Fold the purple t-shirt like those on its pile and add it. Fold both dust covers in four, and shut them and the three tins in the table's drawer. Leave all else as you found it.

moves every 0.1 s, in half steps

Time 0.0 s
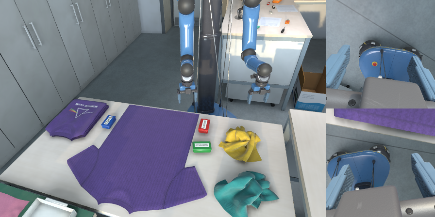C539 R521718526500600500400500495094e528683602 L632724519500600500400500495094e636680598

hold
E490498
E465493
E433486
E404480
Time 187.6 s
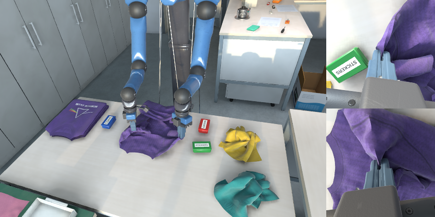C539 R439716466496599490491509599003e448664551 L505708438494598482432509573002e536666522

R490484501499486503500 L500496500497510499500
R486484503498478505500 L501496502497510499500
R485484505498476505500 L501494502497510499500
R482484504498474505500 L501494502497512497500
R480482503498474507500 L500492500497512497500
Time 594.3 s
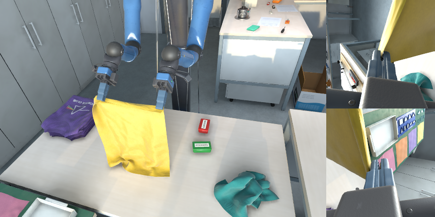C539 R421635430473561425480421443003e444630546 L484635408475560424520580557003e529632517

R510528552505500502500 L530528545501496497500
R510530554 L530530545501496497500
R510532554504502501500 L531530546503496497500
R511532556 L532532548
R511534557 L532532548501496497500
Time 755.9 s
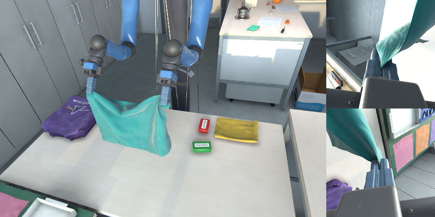C539 R403637448477574437474433430002e435633552 L488638417477574437525567570007e530633518

hold
hold
hold
hold
hold
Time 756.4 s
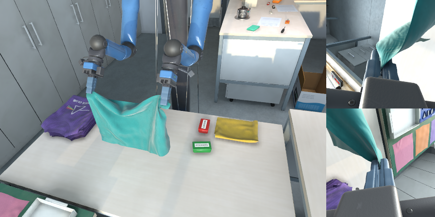C539 R403637448477574437474433430002e435633552 L488638417477574437525567570007e530633518

hold
hold
hold
hold
hold
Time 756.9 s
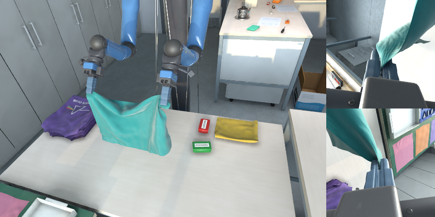C539 R403637448477574437474433430002e435633552 L488638417477574437525567570007e530633518

hold
hold
hold
hold
hold
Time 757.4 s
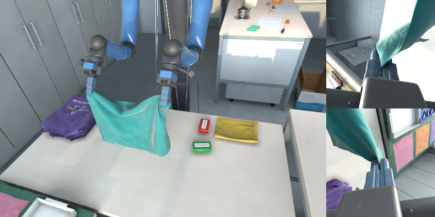C539 R403637448477574437474433430002e435633552 L488638417477574437525567570007e530633518

hold
hold
R492510501 L496510499
R483522500498500501500 L490522497498500501500
R480528498 L489530498496500501500
R481530500496500501500 L487532498
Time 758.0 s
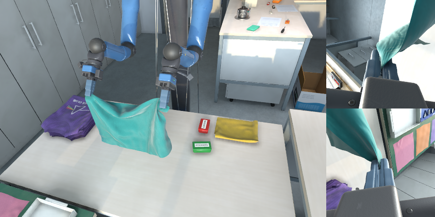C539 R400642448477574437475433431002e435634554 L486642417477573436525568569007e530634519

R483530500 L489532500496502501500
R485532501496500501500 L491532499
R488534502496500501500 L494536500496500501500
R492536503496500501500 L496536501494500502500
R498534505 L501536508
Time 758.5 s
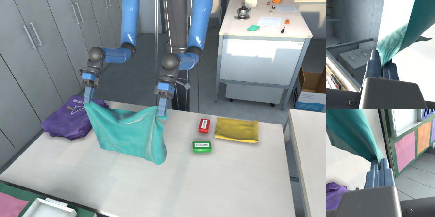C539 R397651448476571434475430433002e435636558 L484652416476571434525571567007e531636523

R502536512498500501500 L505534515
R507536525 L511536526
R513536536 L515534537
R515534543 L516534545
R519534546 L517534547
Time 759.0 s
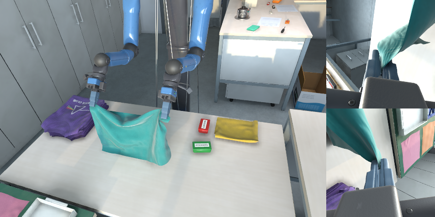C539 R399662455476571434476430433002e438641567 L487662424475571434524571566007e535641533

R519536546 L516534545
R516536545 L515534543
R515536543 L516536545
R516536545 L516536545
R517536549 L517536547
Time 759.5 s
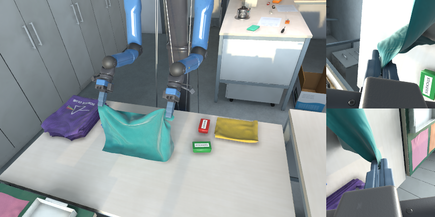C539 R404672468476571434476430433002e442646582 L491672437475571434524571566007e541646546

R519534548 L517534549
R519536548 L520534550
R517536549 L519536548
R518536551 L517536549502500499500
R517538549502500499500 L517538549
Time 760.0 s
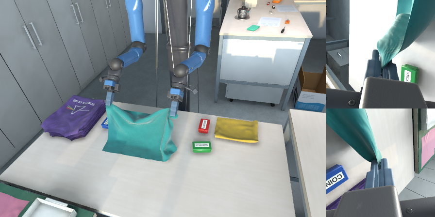C539 R409682482476571434476430433002e447648597 L496682451475571434525570567007e548648560

R519540548 L517538549502500499500
R519538548502500499500 L517538549504500499500
R517538549504500499500 L517538549504500499500
R517538549 L519538548
R517538549502500499500 L519538546502500499500
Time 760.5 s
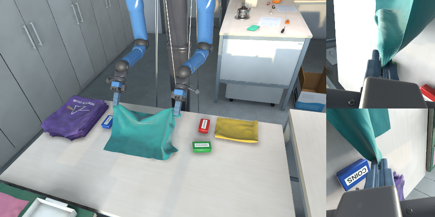C539 R414693496477573436475432431002e452647610 L501693464476573436525569568007e555648572

R517536549502500499500 L517536549504500499500
R517534547504500499500 L517536549504500499500
R517534547504500499500 L517534547504500499500
R517534549504500499500 L517532547504500499500
R517532549506500498500 L519532546506500498500
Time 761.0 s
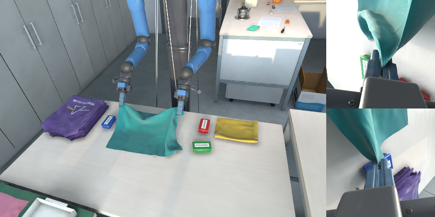C539 R419703509477575438474434429002e455645621 L506703477477575438526566570007e561646581

R517530547506500498500 L519532546506500498500
R516530545506500498500 L517530547506500498500
R518530545506500498500 L516528545506500498500
R518526545506500498500 L515526543506500498500
R515524543506500498500 L515524543506500498500
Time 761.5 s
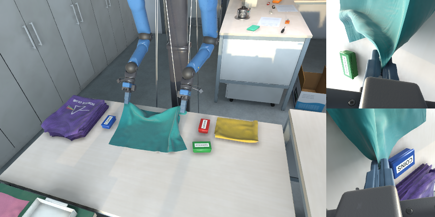C539 R423711522479579442473439426002e457643630 L511711490479579442527562574007e567643588

R515522541506500498500 L515522541506500498500
R514520540506500498500 L516520539506500498500
R514518540506500498500 L513518538506500498500
R515516537508500497500 L513516538508500497500
R515514535509500497500 L513514536509500497500
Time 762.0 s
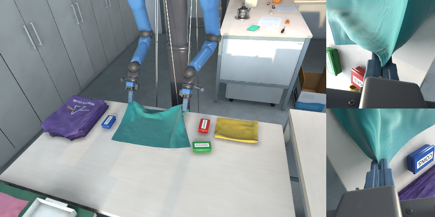C539 R428717533481583447472444422002e458640636 L515717501480582447528557577007e572641592

R511514532509500497500 L512512534509500497500
R511512530508500497500 L511510530508500497500
R510510528506500498500 L510510528506500498500
R509508525506500498500 L509508525506500498500
R505504515 L505504515
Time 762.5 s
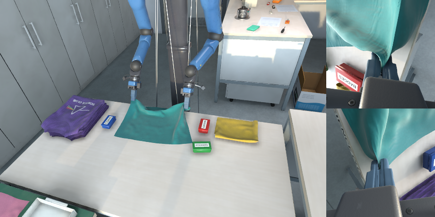C539 R430720541482586453471450419002e459638640 L518720510483586453530550581007e576639594

hold
hold
hold
hold
hold
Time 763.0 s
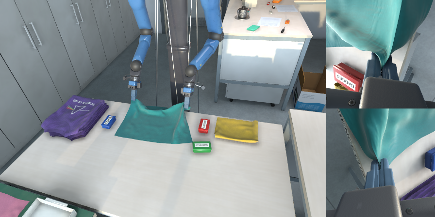C539 R431720542483587453471450419002e459638641 L518720510483587453530550581007e576639594

R501502502 L506502498
R501506504 L509506497
R500508506 L511508496
R500510506 L513510495
R500510506 L517510494
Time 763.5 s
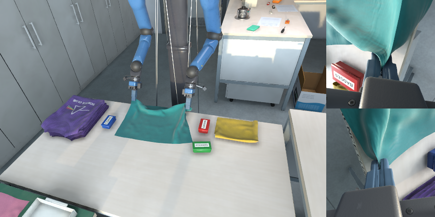C539 R431722543483587453471450419002e459638641 L521722509483587453530550581007e574639596

R501510508 L516510492
R501510508 L517512494
R500510506 L515510495
R500508506501500497500 L513508495
R501506504 L509506495
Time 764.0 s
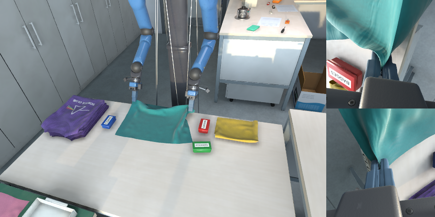C539 R431724545483587453470450418002e460637641 L525724508483587453530550581007e569639599

R501504502 L505504496
hold
hold
hold
R500500500500500500512 L501498502499502498508
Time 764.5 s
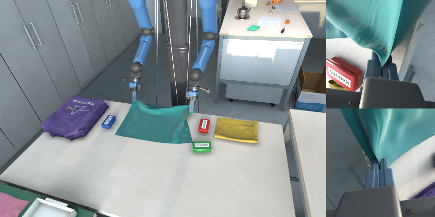C539 R431725545484587453470451418002e461637641 L526725507483587453530550581007e568639599

hold
L500500500500500500500
hold
R500498500500500500515 L500500500500500500515
R501498504 L501500504
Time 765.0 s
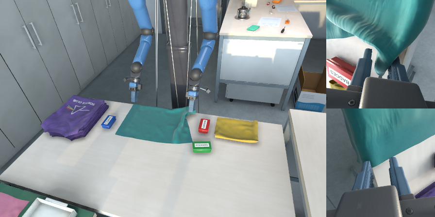C539 R431725545484587453470451418029e461637641 L526725507483586453530550581030e568639599

R503500509500500500517 L503500509500500500517
R505500513 L505500513
R505500515500500500516 L505500515500500500516
R505500515 L505500515
R507500513 L507498513
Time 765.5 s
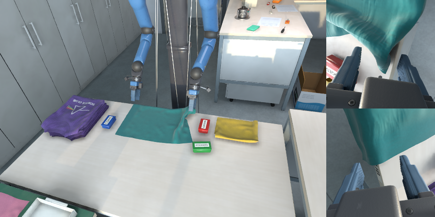C539 R432725549484587453470451418059e461636643 L527725511483587453530550581060e570638601

R507500513 L506498511
R505500513 L505500513
R503500509 L504500511
hold
hold
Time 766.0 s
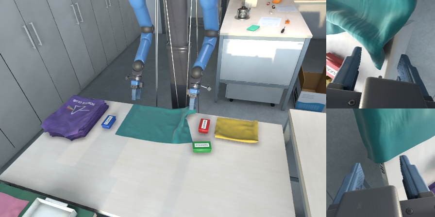C539 R433725551484587453470451418059e461635646 L528725513483586453530550581060e571636603

hold
hold
hold
hold
R503484508504500499500 L502486506506500498500
R505468513508500499500 L504472511510500499500
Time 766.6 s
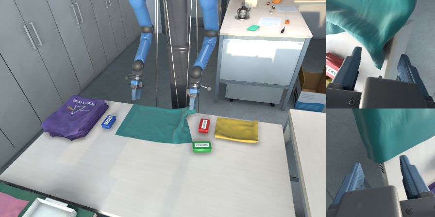C539 R433724552484588454470452418059e461634646 L528724514484587454531549582060e571636604

R505458513512502498500 L504464511512498498500
R502454506513502495500 L503458508513498495500
R497452491513500495500 L499454498513500495500
R491450475513500495497 L500452487513500495497
R486448460513500495500 L498448475515500495500
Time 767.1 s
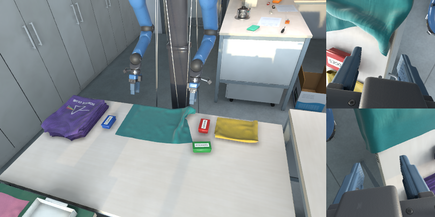C539 R433711551487593465468463413059e461635646 L529712514487593465532537587060e569636604

R482448449515500495500 L497446467515500495495
R483450445515500495495 L495448462515500495500
R484452444513500495500 L494450460513500495496
R484454444509500497500 L492452460511500496500
R485456446508500497497 L490456461508500497500
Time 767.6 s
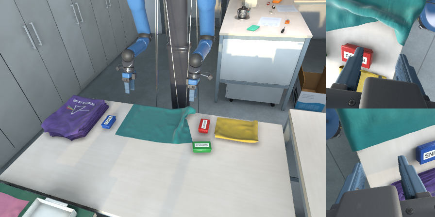C539 R429697536491597477467475409054e456644626 L527697504491597477533524591053e561643592

R486460448508500497500 L486460460506500498500
R488464449506500498500 L486462460506500498500
R489468451504500499500 L485466463506500498500
R490474455504500499500 L485472465506500498497
R490478461504500499500 L487478469504500499500
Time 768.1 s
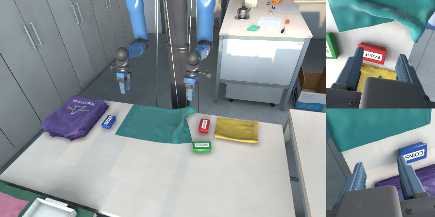C539 R425687522493598482466480408051e451648608 L523687493493598483533519592053e555647577

R493482469504500499500 L489482474504500499500
R496490482 L493488486
hold
hold
hold
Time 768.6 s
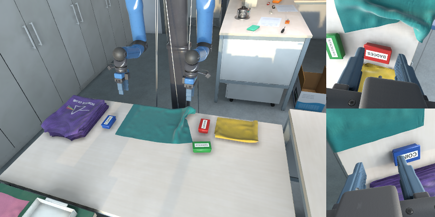C539 R424685518493598484466482408051e449648602 L522685490494599484534517593050e553648571

hold
hold
hold
hold
R499502492504500499496 L496504489502494499497
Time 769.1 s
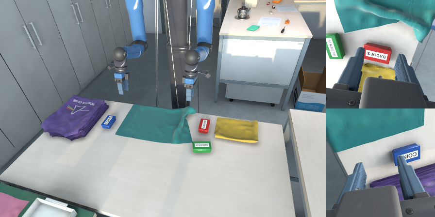C539 R424685518493598484466482408051e449648602 L522685490494599484533517593050e553648571

R498506484506500498493 L492508477506486498494
R496510476507500495500 L486510467508482497500
R494514472509500495494 L484512461510478499494
R493514469511500496500 L483512457510476499500
R496512470511500496497 L482512455510474499497
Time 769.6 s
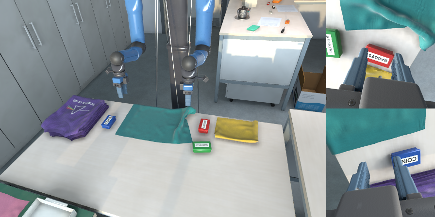C539 R423688511497600492466491407040e446648591 L518688481498600491516509598040e548648558

R496510472509500497500 L483512459510476499500
R497510473509500497500 L487510462510478499500
R496510478507500495500 L488508466508480497500
R496508482505500496500 L489508474506484498500
R499502490 L493504487
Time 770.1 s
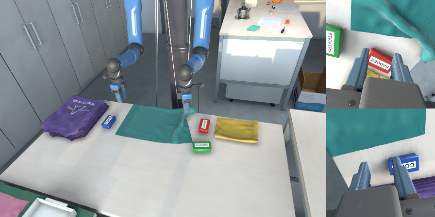C539 R422691504500600500465500406037e443646580 L514691471501600500496500600037e543646544

R499498498500500500497 L499500496500498500497
R501500502
hold
hold
hold
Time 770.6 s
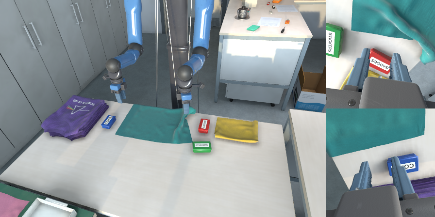C539 R422691504500600500465500406034e443646580 L514691470501600500495500600034e542645544

hold
hold
hold
hold
R501502502 L500502500
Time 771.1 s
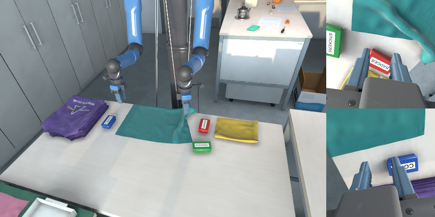C539 R422691504501600500465500406034e443646580 L514691470501600500495500600034e542645544

R500512500e499512498 L500512500e500512500
R500526500e499528496 L500526500e500528500
R500538500e499538498 L500538500e500540500
R500546500e500540500 L500546500e500542500
R500548500e500540500 L500548500e501540502
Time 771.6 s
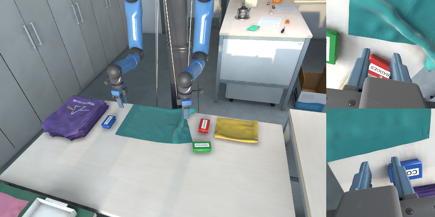C539 R422701504501600500465500406034e443653580 L514701470501600500495500600034e542653544

R500544500e499540498 L501544502e500540500
R500538500e499540498 L501538502e500540500
R500536500e499540498 L500538500e500540500
R500540500e500540500 L500540500e500540500
R500540500e500540500 L500540500e500540500
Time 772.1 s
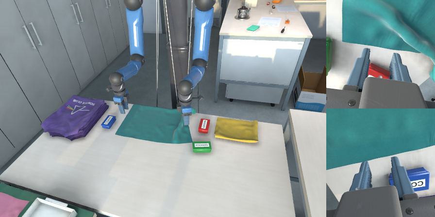C539 R422713504501600500465500406034e443664580 L514713470501600500495500600034e542664544

R501540502e499540498 L500540500e500540500
R500538500e499540498 L500538500e500540500
R500538500e499540498 L500538500e500540500
R500536500e499540498 L500536500e500540500
R501530502e499540498 L500530500e499540498
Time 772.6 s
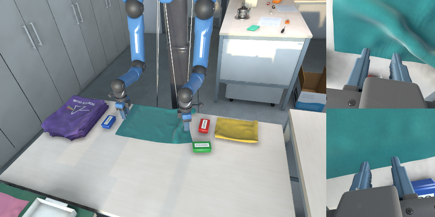C539 R422724504501600500465500406034e443676580 L514724470501600500495500600034e542675544

R500516500e499528496 L500516500e499530498
hold
hold
hold
hold
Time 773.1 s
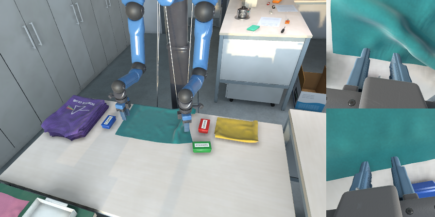C539 R422725504501600500465500406034e443679580 L514725470501600500495500600034e542679544

R501506510500498500503 L501506502
R503510520500496500506 L500510500
R506512528 L500512500
R507514531501496502510 L503514501
R508516533503496501500 L503516501
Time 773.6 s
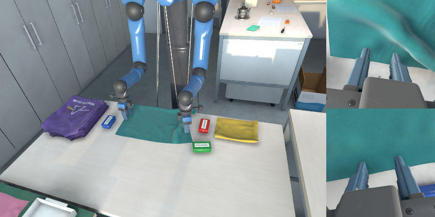C539 R423728510500600500468500405044e444680586 L514728470501600500495500600034e543679544

R506516530500496500500 L501514502501500502500
R503514527500496500500 L500512500
R504510522 L502510499
R502504512 L500506500
R501502504500498500503
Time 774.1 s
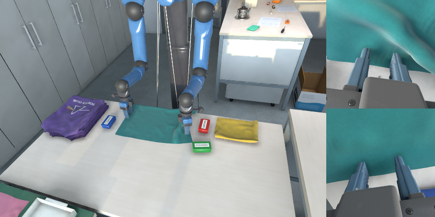C539 R424730516500600500471500404044e446681592 L514731470500600500495500600034e543679544

hold
hold
hold
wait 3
R501502502
R501504502 L500502500
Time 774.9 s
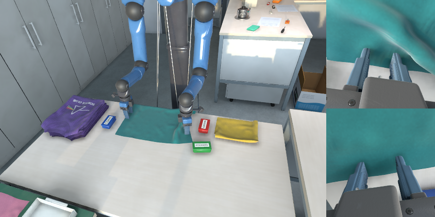C539 R424731516500600500471500404047e446681592 L514731470500600500495500600034e543679544

R500504500 L500504500
R500504500 L500506500
R500506500
R500506500 L501504502
R500506500 L501504502
